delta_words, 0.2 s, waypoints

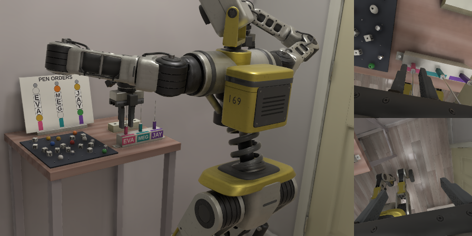R 246 230 1543, 0 100 0, 79 0 61, 110. L -152 428 1354, 0 100 0, 77 0 64, 25. Base. Camera 501, 2 28 96, 100 -6 0

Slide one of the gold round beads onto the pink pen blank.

L left 15 up 5 away 12 B500500500
